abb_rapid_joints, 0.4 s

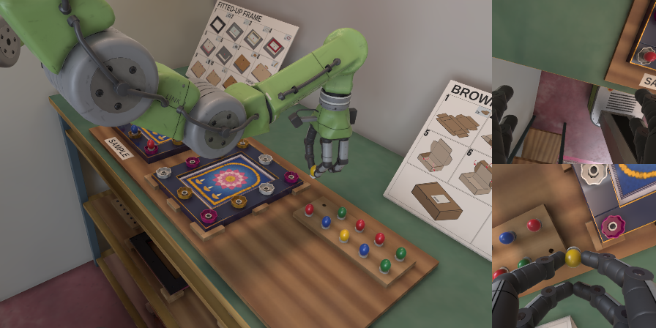R joints 4 25 18 62 132 132 64, 596 -238 103, 1 0 -100, 45 89 0, 13, tips 18 -15 146, 18 14 146, -18 5 143, -18 -8 143. L joints 46 -30 79 63 60 -148 114, 336 458 168, 0 0 -100, 17 -99 0, 126, tips 18 74 147, 18 -74 147, -18 -74 147, -18 74 147. Torso joints 798. Base. Camera -29 -627 584, 59 59 -56, 73 -68 5
T_ROB_R: MoveAbsJ [4.4,24.5,18.0,62.4,131.6,131.8,64.2], vmax, fine, tool0;
T_ROB_R: g_MoveTo 13.0;
T_ROB_R: Set_thumb [18.4,-14.8,145.7];
T_ROB_R: Set_index [18.4,14.2,145.8];
T_ROB_R: Set_middle [-18.4,5.2,142.7];
T_ROB_R: Set_ring [-18.4,-7.7,143.0];
T_ROB_L: MoveAbsJ [45.8,-29.7,79.1,63.2,60.0,-147.7,113.9], vmax, fine, tool0;
T_ROB_L: g_MoveTo 126.1;
T_ROB_L: Set_thumb [18.4,74.0,146.6];
T_ROB_L: Set_index [18.4,-74.1,146.5];
T_ROB_L: Set_middle [-18.4,-74.1,146.5];
T_ROB_L: Set_ring [-18.4,74.1,146.5];
Set_torso [798.2];
Set_base [0.0,0.0,0.0];

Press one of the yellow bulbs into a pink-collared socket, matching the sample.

T_ROB_R: MoveAbsJ [-2.0,25.8,16.6,61.9,132.0,131.3,71.0], vmax, fine, tool0;
T_ROB_R: g_MoveTo 0.3;
T_ROB_R: Set_thumb [18.4,-6.5,142.6];
T_ROB_R: Set_index [18.4,1.4,140.6];
T_ROB_R: Set_middle [-18.4,1.6,140.8];
T_ROB_R: Set_ring [-18.4,-3.7,140.8];
T_ROB_L: MoveAbsJ [45.7,-29.7,79.2,63.3,60.1,-147.7,113.9], vmax, fine, tool0;
